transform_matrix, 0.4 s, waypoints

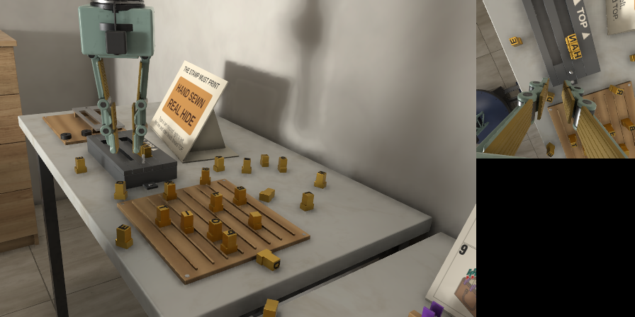R 727 240 95, 2 1 -100, 89 -45 1, 28. Camera 450 -512 369, 55 75 -36, 82 -57 6
matrix: 0.446 0.895 0.016 0.727 0.895 -0.446 0.013 0.240 0.019 0.009 -1.000 0.095; gripper: 0.028

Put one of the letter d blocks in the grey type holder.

matrix: 0.586 0.810 0.000 0.705 0.810 -0.586 -0.004 0.209 -0.003 0.002 -1.000 0.077
